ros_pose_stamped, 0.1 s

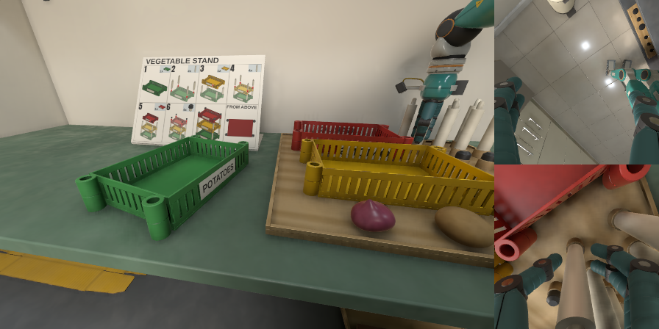R 230 -730 920, -1 -2 -100, 7 -100 2, 35, tips 0 -27 146, 12 25 147, -12 25 147. L 234 522 1116, 0 0 -100, 0 -100 0, 126, tips 0 75 145, 12 -74 147, -12 -74 147. Base. Head -42 24. Camera 176 -62 1050, 68 -61 -41, -67 -74 0
right_pose: {position: {x: 0.2305, y: -0.7297, z: 0.9196}, orientation: {x: 0.999, y: 0.036, z: -0.006, w: 0.008}}
right_gripper: {position: 0.0345}
right_thumb: {thumb_x: 0.0000, thumb_y: -0.0266, thumb_z: 0.1456}
right_index: {index_x: 0.0115, index_y: 0.0251, index_z: 0.1469}
right_middle: {middle_x: -0.0115, middle_y: 0.0249, middle_z: 0.1468}
left_pose: {position: {x: 0.2341, y: 0.5217, z: 1.1161}, orientation: {x: -1.000, y: 0.001, z: 0.000, w: 0.000}}
left_gripper: {position: 0.1261}
left_thumb: {thumb_x: 0.0000, thumb_y: 0.0751, thumb_z: 0.1454}
left_index: {index_x: 0.0115, index_y: -0.0740, index_z: 0.1466}
left_middle: {middle_x: -0.0115, middle_y: -0.0740, middle_z: 0.1466}
base: {forward: 0.0000, left: 0.0000, turn_left: 0.000}
head: {pan: -0.733, tilt: 0.419}

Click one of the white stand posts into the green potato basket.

right_pose: {position: {x: 0.2304, y: -0.7295, z: 0.9195}, orientation: {x: 0.999, y: 0.036, z: -0.006, w: 0.008}}
right_gripper: {position: 0.0329}
right_thumb: {thumb_x: 0.0000, thumb_y: -0.0242, thumb_z: 0.1456}
right_index: {index_x: 0.0115, index_y: 0.0223, index_z: 0.1470}
right_middle: {middle_x: -0.0115, middle_y: 0.0226, middle_z: 0.1468}
